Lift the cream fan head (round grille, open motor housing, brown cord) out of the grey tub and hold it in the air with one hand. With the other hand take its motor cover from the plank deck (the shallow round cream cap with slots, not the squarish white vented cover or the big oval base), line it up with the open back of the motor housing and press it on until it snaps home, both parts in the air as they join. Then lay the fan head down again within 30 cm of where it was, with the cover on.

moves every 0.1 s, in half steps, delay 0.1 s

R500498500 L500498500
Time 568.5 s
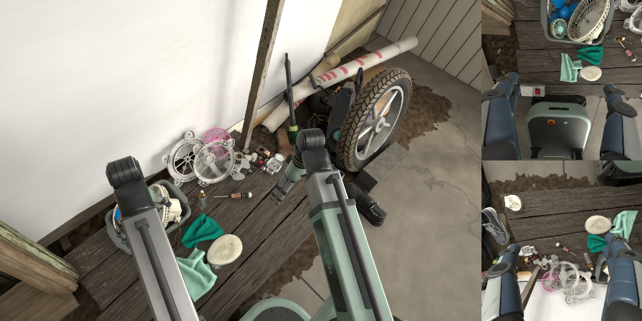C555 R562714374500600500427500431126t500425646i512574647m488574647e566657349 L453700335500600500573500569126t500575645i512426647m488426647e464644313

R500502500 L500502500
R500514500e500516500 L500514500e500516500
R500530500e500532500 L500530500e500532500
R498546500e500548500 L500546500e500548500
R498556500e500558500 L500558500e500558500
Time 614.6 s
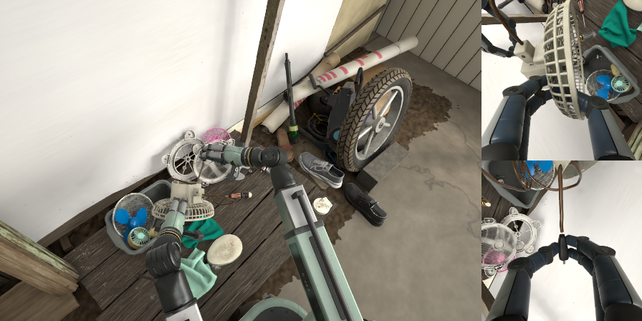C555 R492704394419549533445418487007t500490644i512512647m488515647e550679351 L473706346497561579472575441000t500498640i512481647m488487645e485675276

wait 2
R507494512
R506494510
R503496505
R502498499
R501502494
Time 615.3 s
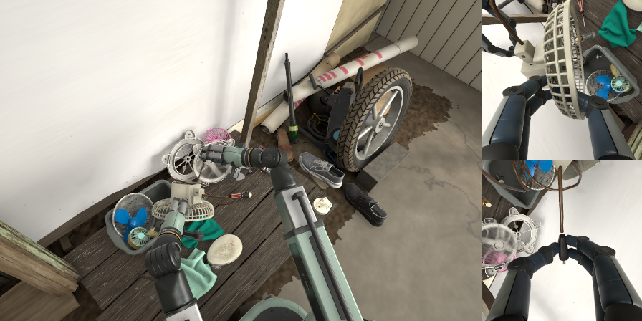C555 R492705393419549533445418487007t500490644i512512647m488515647e550680350 L473706346497562579472575440000t500498640i512481647m488487645e485675276

R500506492500500500500
R496510493494492499500
R494516492490486500500
R491524494484478498500
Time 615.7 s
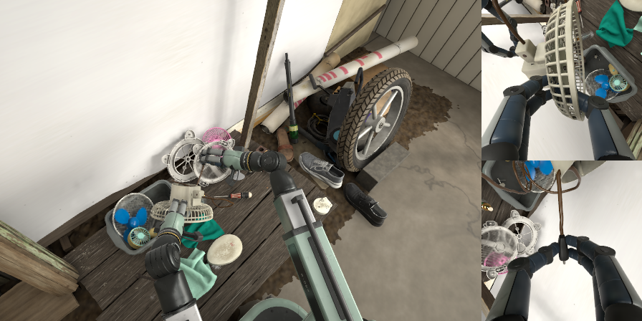C555 R491707391418549530445417487007t500490644i512512647m488515647e549681350 L473706345497563578471574439000t500498641i512482647m488488645e485675276

R491532494478472499500
R489536495476466498500 Lt500477482i500530485m500521489
R487536493474464498500
R487536493474464498500
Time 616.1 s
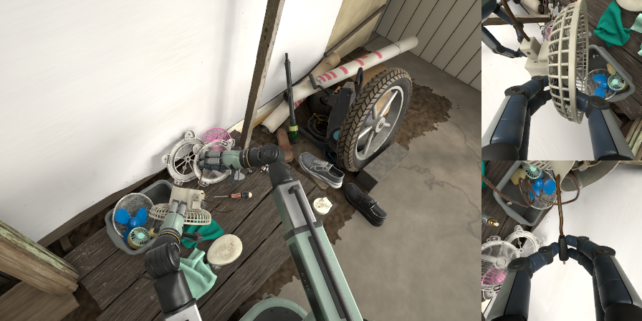C555 R489713389415552509447416489007t500490644i512512647m488515647e549685361 L472706344497564577471573438000t500498641i512484647m488488645e485675276

R490536491474464498500
R490534490476464498500
R491532488476464498500
R491528484478462499500
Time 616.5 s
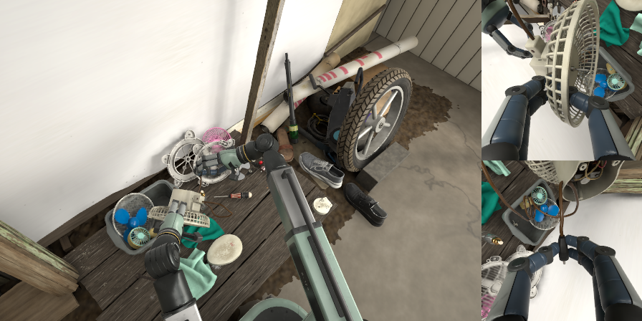C555 R487719386417552483448415491007t500490644i512512647m488515647e545690375 L472707344497564577471573438000t500498640i512485647m488487645e485675276

R494526482478462497500
R494522480478462497500 Lt500478484i500527486m500523488
R494520482480464497500
R495516485484472498500
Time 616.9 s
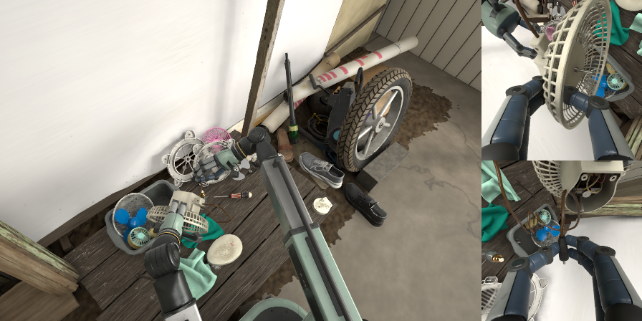C555 R486724383424549458449414492007t500490644i512512647m488515647e540696386 L472706344497564577470573438000t500498640i512486647m488486646e484675276

R498510489488480499500 Lm500525487
R499504494494488499500
hold
hold
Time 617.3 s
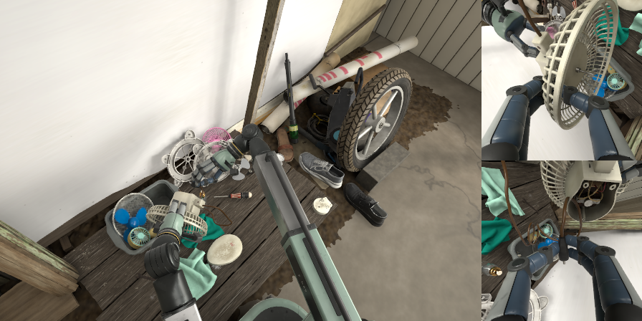C555 R486726381430547446450414491007t500490644i512512647m488515647e537698390 L472706344497564576470572438000t500498640i512486647m488486646e484674276

hold
hold
hold
Rt500523487i500481491m500479491 Lt500479484i500525487m500526485
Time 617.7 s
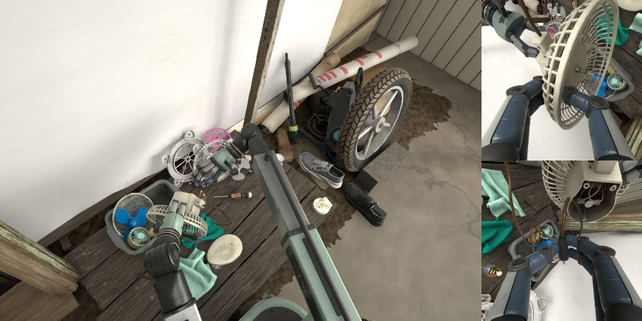C555 R486726381430547446450414491007t500490644i512512647m488515647e537698390 L472706344497564576470572438000t500498640i512486647m488486646e484674276

Rt500506498i500495499m500495499
Rt500499500i500501500m500501500
Rt500497500i500503500m500503500
Rt500493500i500507499m500506499
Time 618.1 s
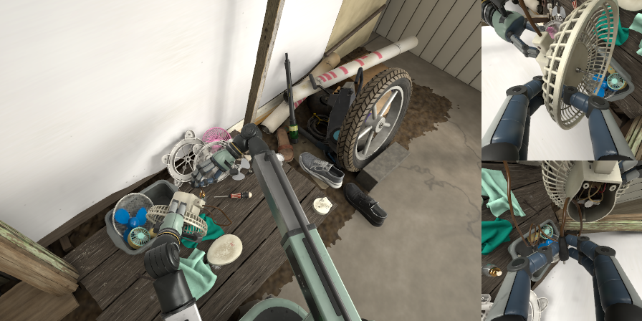C555 R486726381430547446450414491011t500488645i512514648m488517648e537698390 L472706344497564576470572438000t500498640i512486647m488486646e484674276

Rt500487500i500512499m500511499
Ri500509499m500507499
Ri500505500m500503500
Rt500498500
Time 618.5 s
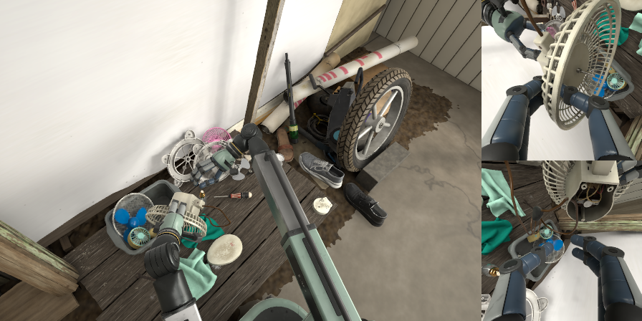C555 R486726381430547446450414491032t500476645i512524646m488525647e537698390 L472707344497565576470572438000t500498640i512486647m488486646e484674276

Rm500499500
hold
hold
hold
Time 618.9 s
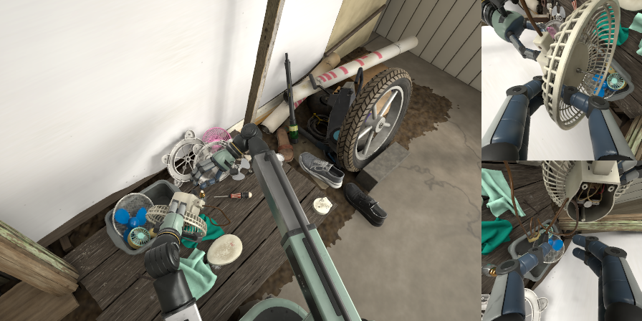C555 R486726381430547446450414491033t500475645i512524647m488525647e537698390 L472706344497564576470572438000t500498640i512486647m488486646e484674276

hold
R502498500
R507494504
R516488512
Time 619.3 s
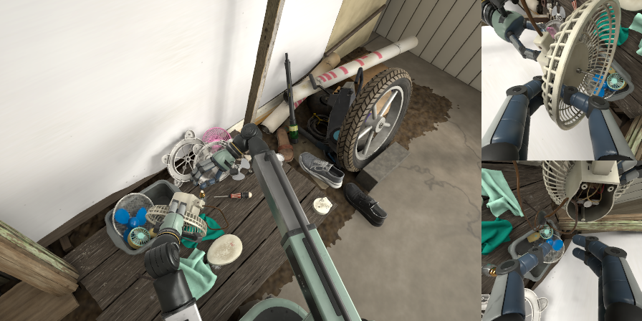C555 R486726381430547446450414491033t500475645i512524647m488525647e537698390 L472707344497565576470572438000t500498640i512486647m488486646e484674276

R526478520
R531470526500498498500 Lt500479485i500525488m500527484
R523462524503494497500
R505452515508490494500
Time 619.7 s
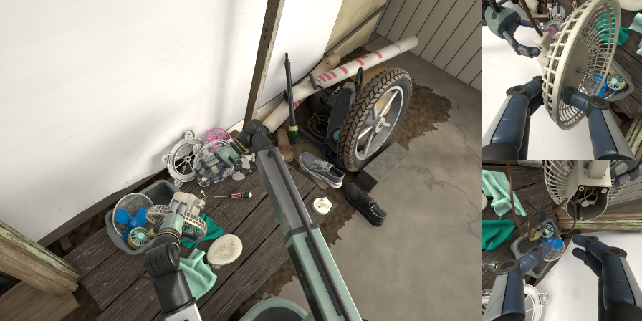C555 R490723385431547446449414491033t500475645i512524647m488525647e540694395 L472707344497564576470572438000t500498640i512486647m488486646e484674276

R479442501514486491500
R457436490521486488500
R444432483527486488500
R445436481527490490500
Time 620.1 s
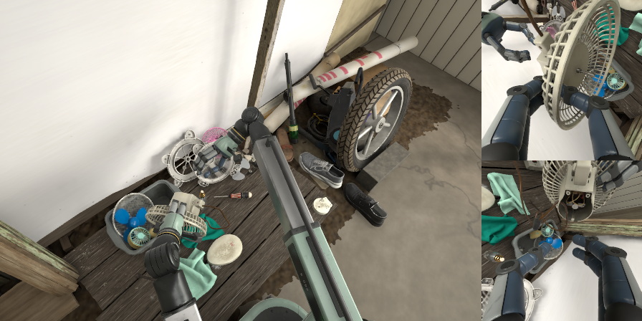C555 R487713385438556445446419478033t500475645i512524647m488525647e531679394 L472707344497564576470572438000t500498640i512486647m488486646e484674276

R456448486522492493500
R470464489515496495500
R485480494509498498500
hold
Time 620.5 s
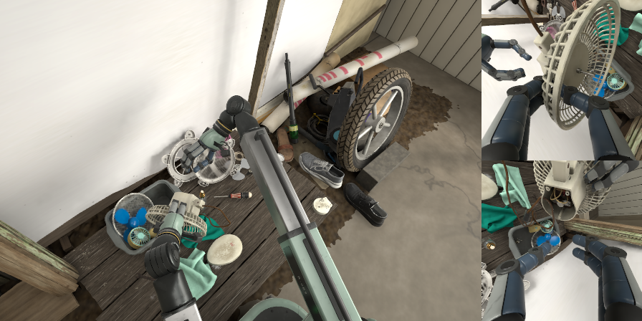C555 R479705383443566451443425466033t500475645i512524647m488525647e524669390 L472707344497564576470572438000t500498640i512486647m488486646e484674276

hold
hold
hold
hold
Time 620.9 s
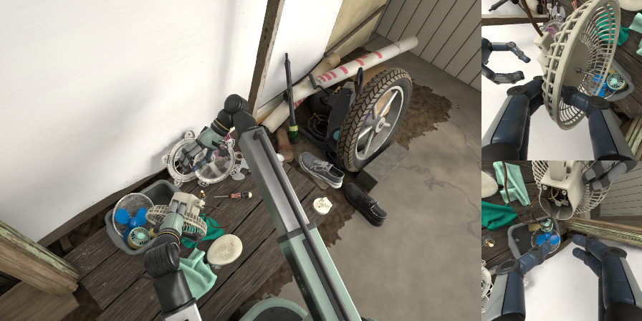C555 R479705383443566451443426465033t500475645i512524647m488525647e524669390 L472707344497564576470572438000t500498640i512486647m488486646e484674276

hold
Lt500480486i500524488m500528483
hold
hold
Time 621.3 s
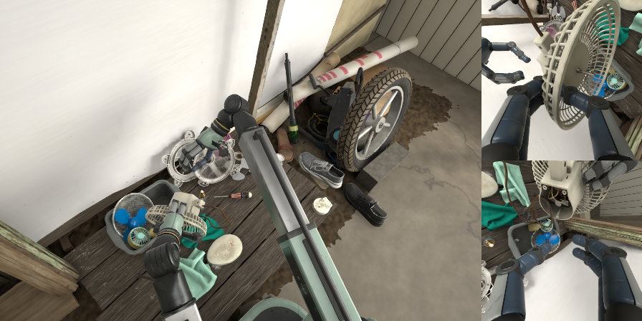C555 R479705383443566451443426465033t500475645i512524647m488525647e524669390 L472707344497564576470572438000t500498640i512486647m488486646e484674276

hold
hold
hold
hold
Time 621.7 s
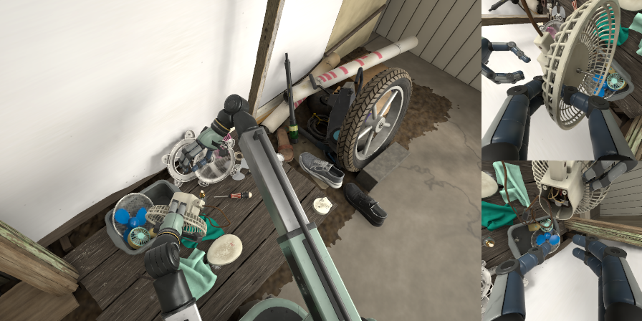C555 R479705383443566451443426465033t500475645i512524647m488525647e524669390 L472707344497564576470572438000t500498640i512486647m488486646e484674276

hold
hold
hold
hold
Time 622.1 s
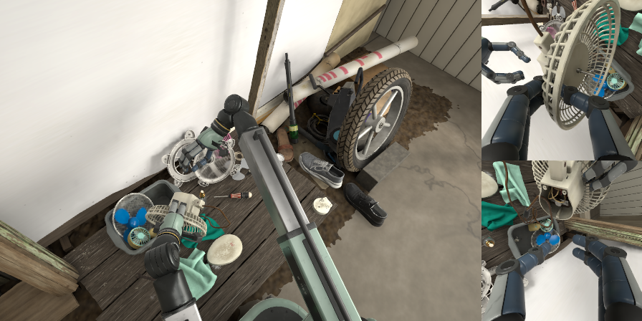C555 R479705383443566451443426465033t500475645i512524647m488525647e524669390 L472707344497564576470572438000t500498640i512486647m488486646e484674276

hold
hold
hold
hold
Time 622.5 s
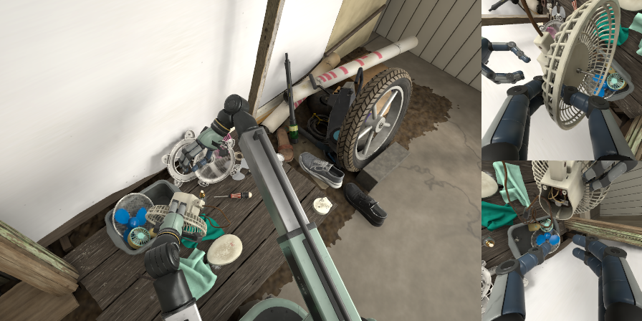C555 R479705383443566451443426465033t500475645i512524647m488525647e524669390 L472707344497564576470572438000t500498640i512486647m488486646e484674276

hold
hold
hold
R500504498495502503500 Lt500480487m500528482
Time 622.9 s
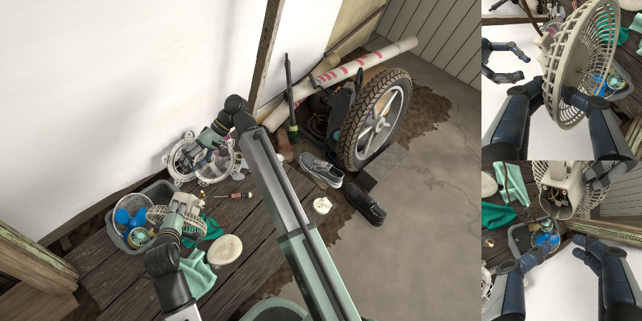C555 R479705383443566451443426465033t500475645i512524647m488525647e524669390 L472707344497564576470572438000t500498640i512486647m488486646e484674276

R499510496487504503500t500509498i500493498m500492498
R499520494476508505500t500503500i500497500m500496500
R499526494468510505500t500511497i500491498m500491498
R502532492461510507500t500499501i500501501m500501501
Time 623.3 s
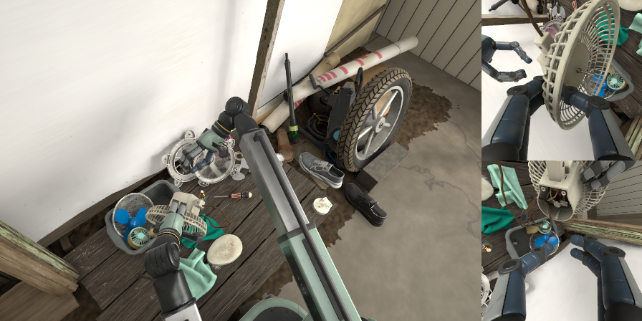C555 R479707382440560447444421474024t500480644i512521646m488520646e525676392 L472707344497564576470572438000t500498640i512486647m488486646e484674276

R500534492459510507500i500501501
R500536492457510507500t500495502i500503501
R500536492457510507500
R500536490457510509500
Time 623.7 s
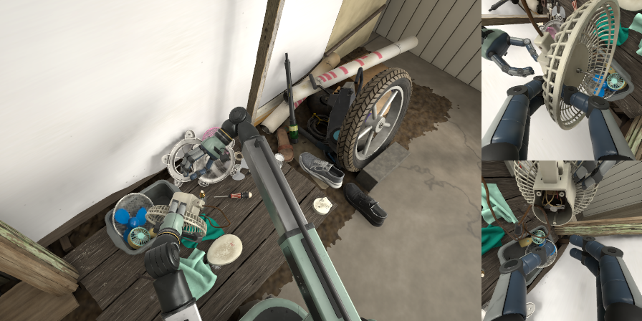C555 R479713380434543438446416499025t500479645i512520647m488520647e528691395 L472706344497565576470572438000t500498640i512486647m488486646e484674276

R500536490457510509500
R498536489457510507500
R498536489457510507500
R500536490459510507500
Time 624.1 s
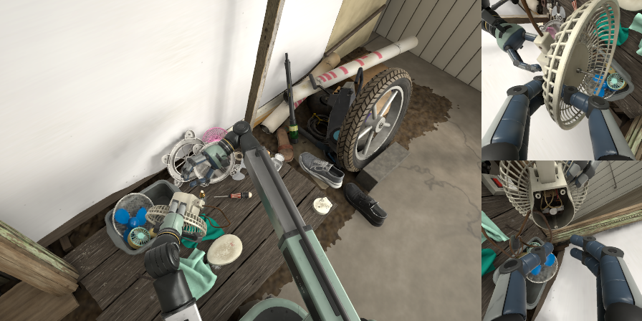C555 R478720378429522433451416525026t500478645i512521647m488521647e531707395 L472706344497565576470572438000t500498640i512486647m488486646e484674276

R500536490459510507500
R500536490457510507500 Li500523488m500529481
R499536487457512507500
R495532487461510507500
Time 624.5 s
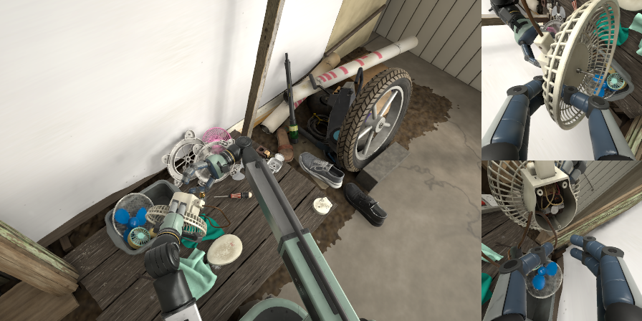C555 R478726377424501435457424549026t500478645i512521647m488521647e533724392 L472707344497565576470572438000t500498640i512486647m488486646e484674276

R490524483468508505500
R479514477479506503500
R469504472489504502500
R466496472496502501500
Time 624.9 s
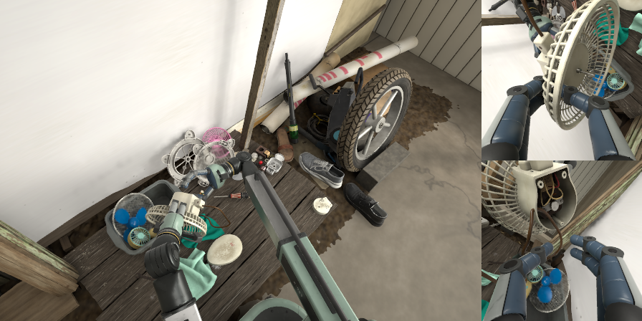C555 R476730374421487440462433564026t500478645i512521647m488521647e532732387 L472707344497565576470572438000t500498640i512486647m488486646e484674276

R469494476
R477494482
R484494488
R492496492
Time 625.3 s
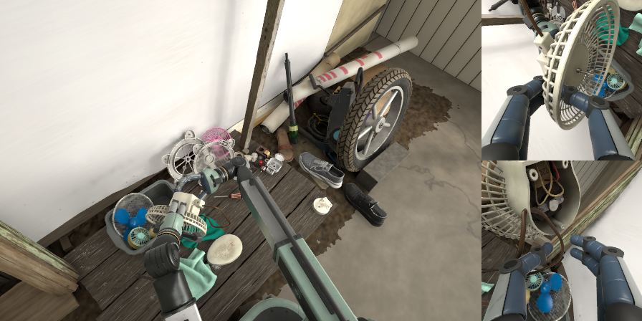C555 R470730370421486441462434565026t500478645i512521647m488521647e528732383 L472707344497564576470572438000t500498640i512486647m488486646e484674276

hold
hold
hold
hold
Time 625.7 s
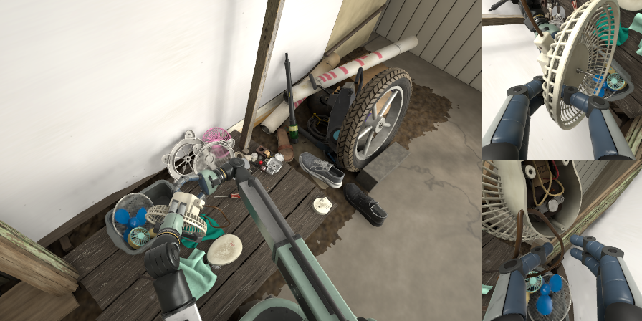C555 R470729369421487441462434565026t500478645i512521647m488521647e528732383 L472707344497565576470572438000t500498640i512486647m488486646e484674276

hold
Rt500505500i500495500m500495500
hold
Rt500505500i500495500m500495500
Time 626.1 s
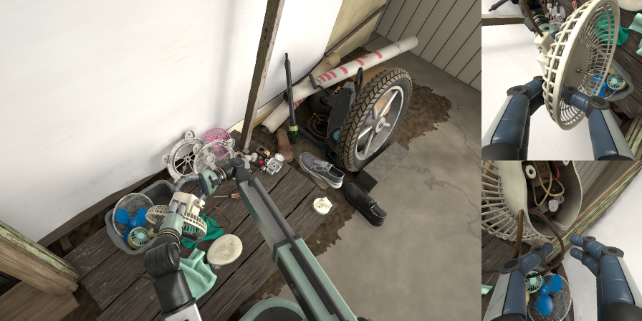C555 R470730369421487441462434565021t500480645i512519647m488519647e528732383 L472707344497565576470572438000t500498640i512486647m488486646e484674276

Rt500505500i500495500m500495500
Rt500505500i500495500m500495500
Rt500505500i500495500m500495500 Lt500481487i500523489m500530480
Rt500505500i500495500m500494500
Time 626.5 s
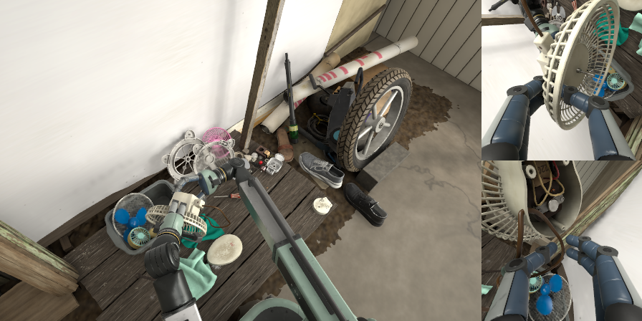C555 R470730369421487441462434565009t500487645i512513647m488513647e528732383 L472706344497564576470572438000t500498640i512486647m488486646e484674276

Rt500505500i500495500m500494500
Rt500505500i500495500m500494500
Rt500505500i500495500m500494500
Rt500506499i500494499m500493499
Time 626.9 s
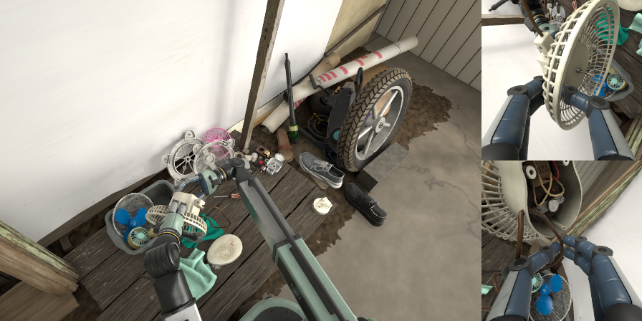C555 R470730369421487441462434565002t500490646i512509647m488508648e528732383 L472706344497564576470572438000t500498640i512487647m488486646e484674276

Rt500502499i500493499m500492499
Ri500492499m500495498
Rt500511496i500493497m500491496
Rt500526487i500483491m500481490
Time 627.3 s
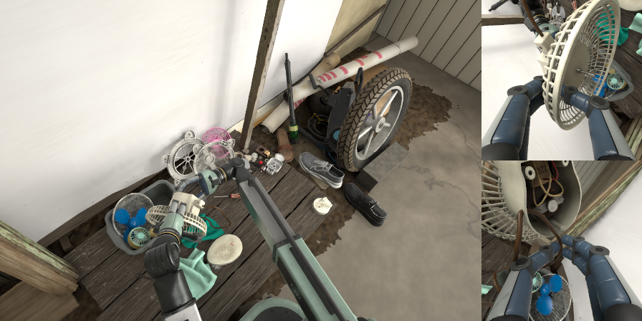C555 R470729369421487441462434565001t500488647i512506648m488506648e528732383 L472707344497565576470572438000t500498640i512487647m488486646e484674276

Rt500537476i500474483m500472483
Rt500538472i500470481m500468480
Rt500537473
Rm500470481
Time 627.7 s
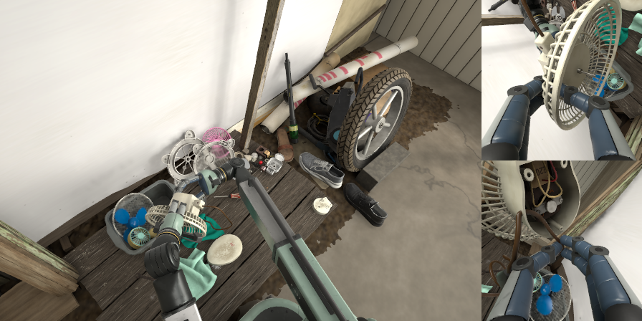C555 R470729369421487441462434565000t500493646i512505647m488505647e528732383 L472707344497565576470572437000t500498640i512487647m488486646e484674276

hold
hold
hold
hold
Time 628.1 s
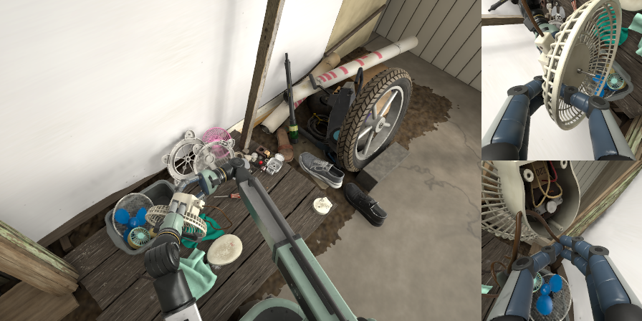C555 R470729369421487441462434565000t500493646i512505647m488504647e528732383 L472707344497565576470572437000t500498640i512487647m488486646e484674276

hold
hold
hold
hold
